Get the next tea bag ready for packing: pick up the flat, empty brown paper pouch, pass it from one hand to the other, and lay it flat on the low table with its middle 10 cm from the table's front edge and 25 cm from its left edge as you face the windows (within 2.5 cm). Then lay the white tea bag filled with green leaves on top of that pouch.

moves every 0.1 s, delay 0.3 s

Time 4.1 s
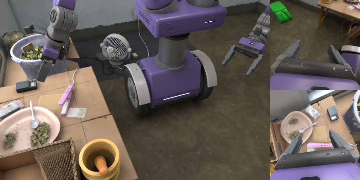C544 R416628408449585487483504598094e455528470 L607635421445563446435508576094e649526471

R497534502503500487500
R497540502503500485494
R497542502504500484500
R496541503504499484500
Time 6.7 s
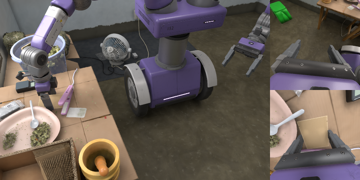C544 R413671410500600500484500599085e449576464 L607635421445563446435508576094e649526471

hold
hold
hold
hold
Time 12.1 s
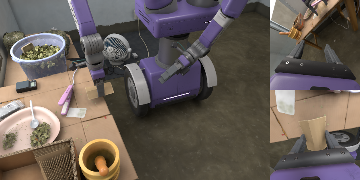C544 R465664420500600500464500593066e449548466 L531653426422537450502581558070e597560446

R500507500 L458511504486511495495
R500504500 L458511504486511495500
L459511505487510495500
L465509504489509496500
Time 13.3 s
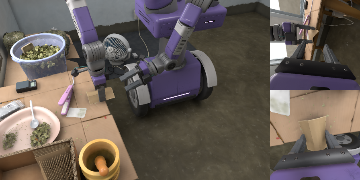C544 R465671420500600500464500593066e449553464 L491664430412533466530595512059e566574456

R491500497500499500500
R493500498
R498500499500500500528
hold
hold
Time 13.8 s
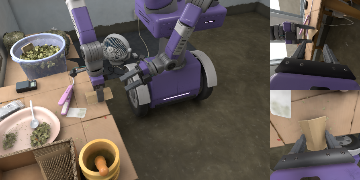C544 R463671419500600500463500593066e449554464 L491664430412533466531594512059e566574456

hold
hold
hold
R500499500 L499500499
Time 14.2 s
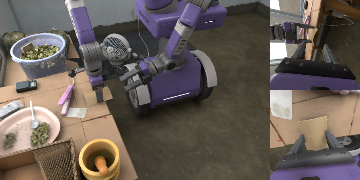C544 R462671419500600500463500593078e449554464 L491664430412533466530594512059e566574456

R500493500 L495501498
R499484500 L490503496500500500503
R496475499501500498500 L486504495
R494469497502500496500e498484512 L483504493500500500504
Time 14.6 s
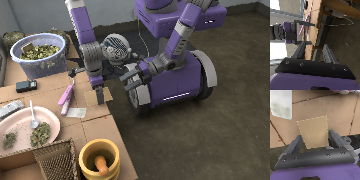C544 R463670419500600500463500593094e449554464 L491664430412533466530594512059e566574456

R487465493503500492500e495491517 L482505493
R482463491504500488500 L482505493500500500505
R483467492504500488500 L485504494
R488475493503500491500 L488503495
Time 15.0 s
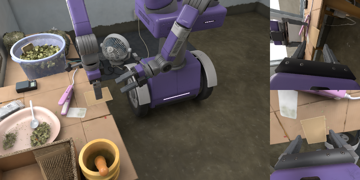C544 R461660418503600502463499593094e449547468 L485665428412533466530595512059e564577458

R494486496502500495500
L498500499
hold
R499501500
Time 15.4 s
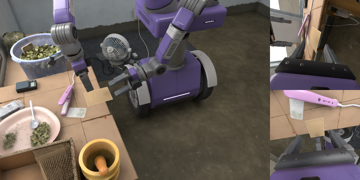C544 R454645415519598507463500593094e447546473 L477667425412533466530595512064e561582461

hold
hold
hold
hold
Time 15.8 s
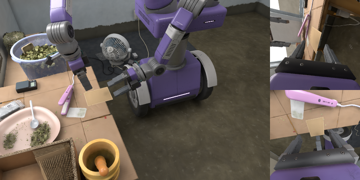C544 R454645415520598508463500593094e447546473 L477667425412533466530595512064e561582461

hold
hold
hold
hold
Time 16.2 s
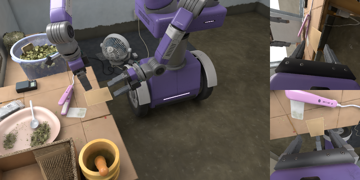C544 R454645415520598508463500593094e447546473 L477667425412533466530595512064e561582461

hold
hold
hold
hold
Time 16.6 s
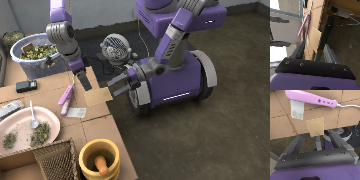C544 R454645415519598508463500593094e447546473 L477667425412533466530595512064e561582461

hold
hold
hold
hold
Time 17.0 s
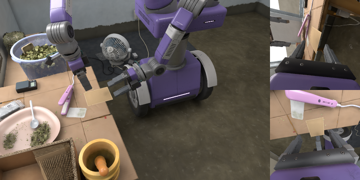C544 R454645415519598508463500593094e447546473 L477667425412533466530595512064e561582461

L495500498500499500497
L489501496500499500494
L484501494
L482500493500500500492
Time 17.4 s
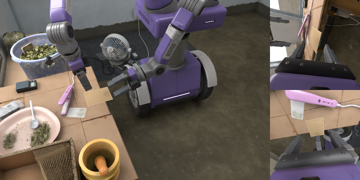C544 R454645415519598508463500593094e447546473 L477667425412533466530595512064e561582461

L484500494
L488501495
L493501497
hold
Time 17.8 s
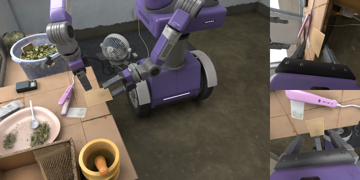C544 R454645415519598508463500593094e447546473 L470668422412533465530595512056e558587465

hold
L500500501500500500460
L500499500500500500460
L500499500500500500460
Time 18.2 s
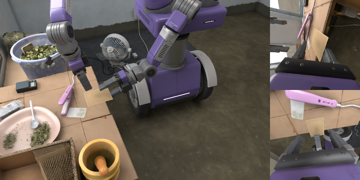C544 R454645415519598508463500593094e447546473 L468668421412533465530595512056e557589466

hold
L500500500500500500460
L500500499499500501467
L499498499
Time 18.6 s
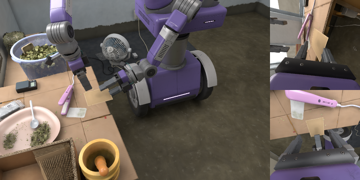C544 R454645415519598508463500593094e447546473 L468668421412533465530594512039e557589466

L499499499500500500500
hold
hold
L500500500
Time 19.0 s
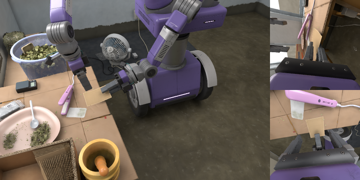C544 R454645415519598508463500593094e447546473 L468668421412532465530595512014e557589466

L500495500
L500489500
L499483499
L497480499499500501500
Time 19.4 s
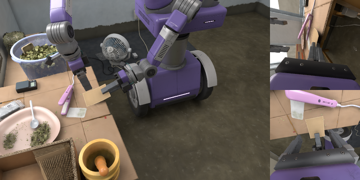C544 R454645415519598508463500593094e447546473 L468667421412533465530595512002e557589466

L492478497498500505500
L489478495497500508500
L490481494497500507500
L492486495498500505500
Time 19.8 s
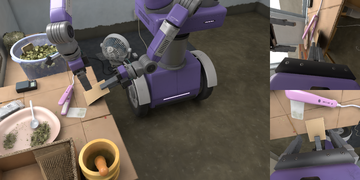C544 R454645415519598508463500593094e447546473 L466660420412531465529595511002e557582463

L495492498499500503500
hold
L500500500500500501500
hold
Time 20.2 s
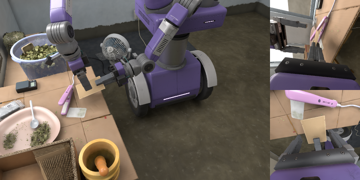C544 R454645415519598508463500593094e447546473 L462652418409521464520598508002e557582464

hold
R501506500
R502512501
R502518501
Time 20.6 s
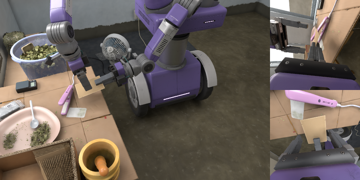C544 R454645415519598508463500593094e447546473 L462652418409520464519598507002e557582464

R503521501
R503519501
R502514500
R501508501
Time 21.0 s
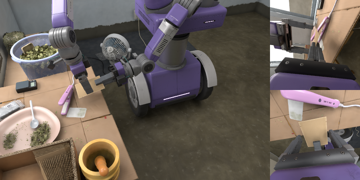C544 R454651415520598508463500593094e447549472 L462652418409520464519598508002e557582464

hold
hold
R500500500500500500496
hold
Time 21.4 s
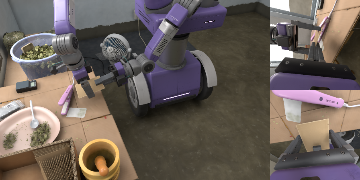C544 R455656415519598508463500593094e447553470 L462652418409520464519598507002e557582464

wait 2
R500499499500500500496
hold
R500500500500500500496
R501504501
